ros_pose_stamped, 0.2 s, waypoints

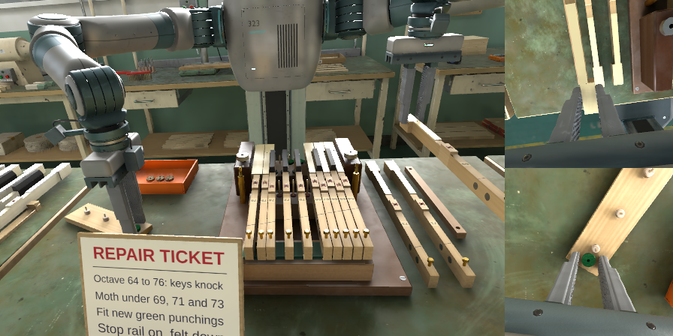R 687 -282 7, 0 0 -100, -100 2 0, 30. L 482 296 130, 0 0 -100, -1 -100 0, 22. Camera 1178 0 372, -89 -8 -45, -6 100 -7
right_pose: {position: {x: 0.6868, y: -0.2821, z: 0.0068}, orientation: {x: -0.701, y: 0.713, z: -0.001, w: 0.001}}
right_gripper: {position: 0.0296}
left_pose: {position: {x: 0.4822, y: 0.2960, z: 0.1299}, orientation: {x: 1.000, y: -0.007, z: 0.000, w: 0.002}}
left_gripper: {position: 0.0217}

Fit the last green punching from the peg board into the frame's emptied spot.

right_pose: {position: {x: 0.6868, y: -0.2820, z: 0.0069}, orientation: {x: -0.701, y: 0.713, z: -0.001, w: 0.000}}
right_gripper: {position: 0.0167}
left_pose: {position: {x: 0.4825, y: 0.2958, z: 0.1302}, orientation: {x: 1.000, y: -0.007, z: 0.003, w: 0.002}}
left_gripper: {position: 0.0000}
